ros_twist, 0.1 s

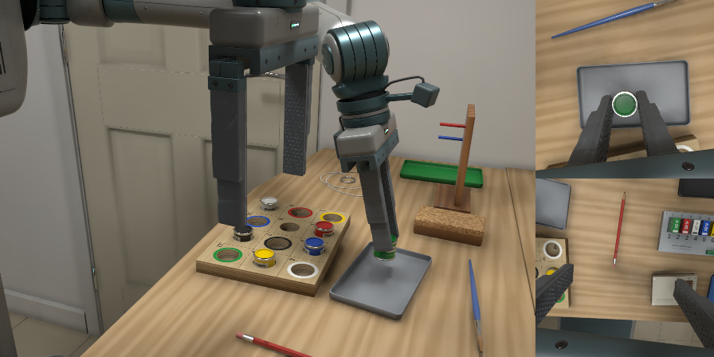R 708 -102 215, 0 0 -100, 0 -100 0, 128. L 784 132 66, 25 0 -97, 0 -100 0, 31. Camera 905 -518 403, -40 84 -37, 90 43 1

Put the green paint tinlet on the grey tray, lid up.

right_twist: {linear: {x: 0.000, y: 0.000, z: 0.000}, angular: {x: 0.00, y: 0.00, z: 0.00}}
right_gripper: {position: 0.128}
left_twist: {linear: {x: 0.001, y: 0.001, z: -0.006}, angular: {x: 0.00, y: 0.00, z: 0.00}}
left_gripper: {position: 0.021}
